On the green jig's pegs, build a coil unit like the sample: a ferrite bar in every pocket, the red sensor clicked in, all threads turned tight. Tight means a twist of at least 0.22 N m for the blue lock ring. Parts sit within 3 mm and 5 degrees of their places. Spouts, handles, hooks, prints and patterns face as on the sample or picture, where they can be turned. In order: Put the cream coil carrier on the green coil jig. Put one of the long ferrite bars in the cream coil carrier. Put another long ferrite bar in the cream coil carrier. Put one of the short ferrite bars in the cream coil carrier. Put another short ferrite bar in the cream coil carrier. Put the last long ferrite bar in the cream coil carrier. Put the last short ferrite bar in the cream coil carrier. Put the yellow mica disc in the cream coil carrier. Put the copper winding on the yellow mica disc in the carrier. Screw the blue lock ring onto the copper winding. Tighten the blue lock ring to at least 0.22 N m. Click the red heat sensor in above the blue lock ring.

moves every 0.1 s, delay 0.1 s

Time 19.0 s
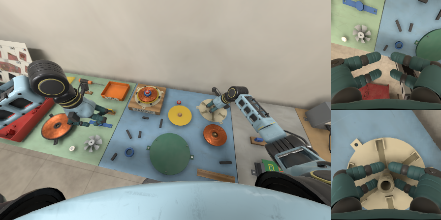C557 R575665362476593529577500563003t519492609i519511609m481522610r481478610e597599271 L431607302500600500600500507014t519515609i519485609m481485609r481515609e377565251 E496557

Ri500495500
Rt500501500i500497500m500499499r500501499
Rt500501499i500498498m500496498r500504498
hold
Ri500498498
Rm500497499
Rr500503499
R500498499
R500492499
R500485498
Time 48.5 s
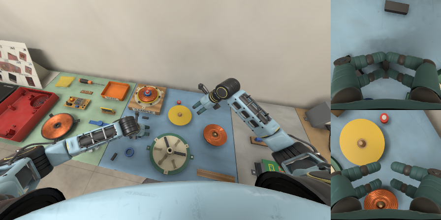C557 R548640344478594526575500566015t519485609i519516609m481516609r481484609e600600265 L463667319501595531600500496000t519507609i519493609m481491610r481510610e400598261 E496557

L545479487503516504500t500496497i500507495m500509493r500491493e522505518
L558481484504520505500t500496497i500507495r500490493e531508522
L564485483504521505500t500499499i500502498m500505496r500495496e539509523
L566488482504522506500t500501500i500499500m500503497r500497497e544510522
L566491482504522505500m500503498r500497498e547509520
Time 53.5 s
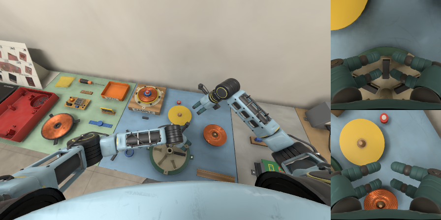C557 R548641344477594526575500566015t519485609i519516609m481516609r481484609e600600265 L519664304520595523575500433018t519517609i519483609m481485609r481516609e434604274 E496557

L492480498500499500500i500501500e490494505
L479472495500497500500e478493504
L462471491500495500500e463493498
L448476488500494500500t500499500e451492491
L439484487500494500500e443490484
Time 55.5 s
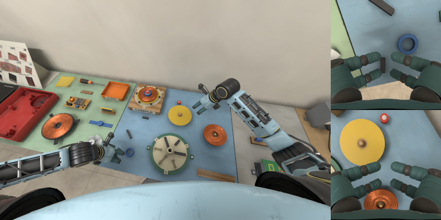C557 R548641344478594526575500566015t519485609i519516609m481516609r481484609e601600265 L436660287514595528590500457015t519515609i519484609m481485609r481516609e375568237 E496557

L497503498500499500500
hold
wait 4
L501499500
hold
hold
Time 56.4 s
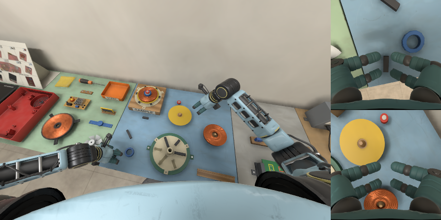C557 R548641344478594526575500566015t519485609i519516609m481516609r481484609e600600265 L434662287514595528591500458015t519515609i519484609m481485609r481516609e374567236 E496557

hold
L501502499
L501505500
L501511500500501500500
L501515500
L501517500
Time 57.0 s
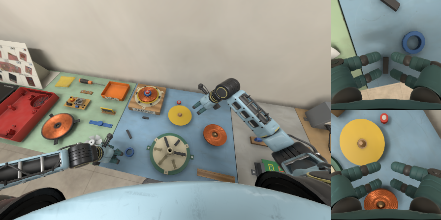C557 R548641344478594526575500566015t519485609i519516609m481516609r481484609e600600265 L435664287514595528590500457015t519515609i519484609m481485609r481516609e375569237 E496557

L501514499
L500509499
hold
hold
hold
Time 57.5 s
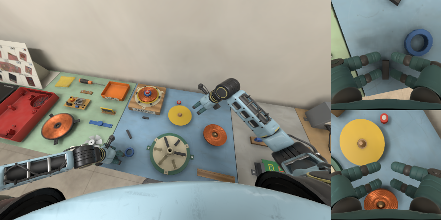C557 R548641344478594526575500566015t519485609i519516609m481516609r481484609e600600265 L435668287514595528590499457015t519515609i519484609m481485609r481516609e376571238 E496557

hold
Lt500495500i500505500m500505500r500495500
hold
Lt500495500i500505500m500505500r500495500
Lt500495500i500505500m500505500r500495500
Lt500495500i500505500m500505500r500495500
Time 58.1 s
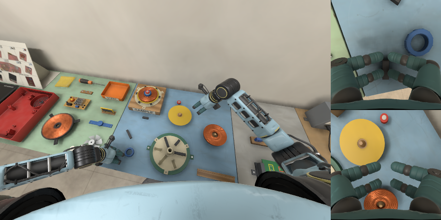C557 R548641344478594526575500566015t519485609i519516609m481516609r481484609e600600265 L435668287514595528590499457005t519510609i519489609m481490609r481511609e376571238 E496557

Lt500495500i500505500m500500499r500500499
L501497499500501501500t500500499i500501500m500501499r500499499
L503491500500503501500t500499498i500502497m500505496r500495496
L509485500501508501500t500500499i500501498m500504498r500496498
L520481501502515501500t500498499i500503498m500505497r500495497
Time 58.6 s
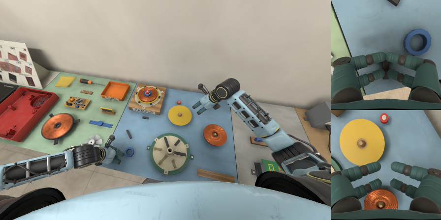C557 R548641344478594526575500566015t519485609i519516609m481516609r481484609e601600265 L436666287514595528589500454000t519506608i519493608m481490609r481510609e376570238 E496557

L529483501503520502500t500499500i500501500m500504498r500497498
L536485501503523502500
L538489501503523502500e507514518
L540490501503524501500i500501499e509516519
L539492501504524501500e511517520
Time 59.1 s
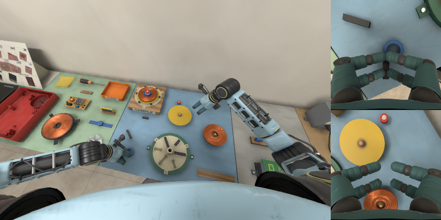C557 R548641344478594526575500566015t519485609i519516609m481516609r481484609e600600265 L450660288520594526570505429000t519506609i519493609m481491610r481510610e378575243 E496557

L539493501504524501500
L540494501504524500500
L540494502504524500500
L540495502504524500500
L540496502504524500500
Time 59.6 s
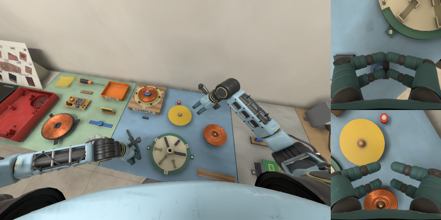C557 R548641344478594526575500566015t519485609i519516609m481516609r481484609e600600265 L464658289527593524545510411000t519506609i519493608m481491610r481510610e382581249 E496557

L539497501504524500500
L540497501504524499500
L539498501503524499500e521511527
L540499502503524498500e523509528
L539500501503523498500e524508528
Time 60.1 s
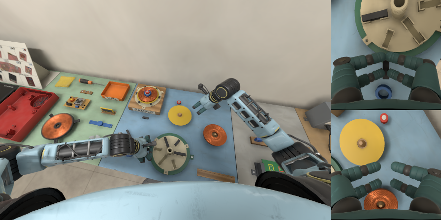C557 R548641344478594526575500566015t519485609i519516609m481516609r481484609e600600265 L483657290535592517509515401000t519506609i519493608m481491610r481510610e392589262 E496557

L537501501503522498500
L531503501503519498500
L523504501503515499500r500496498
L514505500502510499500
hold
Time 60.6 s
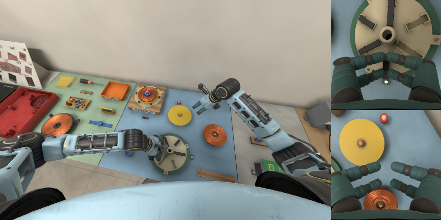C557 R548641344478594526575500566015t519485609i519516609m481516609r481484609e600600265 L494658291540591511485519403000t519506609i519493608m481491610r481510610e399591269 E496557

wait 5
L499500499
hold
hold
L499499499
L499501499
L499505500
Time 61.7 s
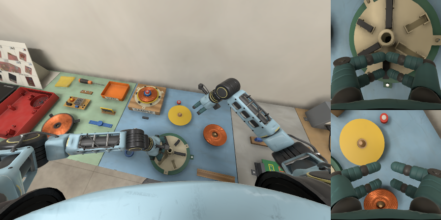C557 R548641344478594526575500566015t519485609i519516609m481516609r481484609e600600265 L495659291541591510482519403000t519506609i519493608m481491610r481510610e400591270 E496557

L499508500
L499508499
L498506498
L497505497
L497505498497500502500
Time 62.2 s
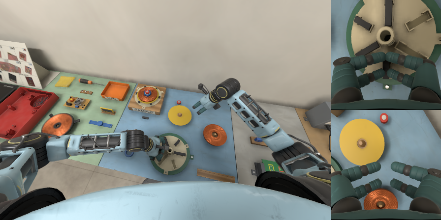C557 R548641344478594526575500566015t519485609i519516609m481516609r481484609e600600265 L495662291541591510482519403000t519506609i519493608m481491610r481510610e400592269 E496557

L499505499493501504500
L500505501489501507500
L501504502486501509500
L501502501487500509500
L501501500m500504497
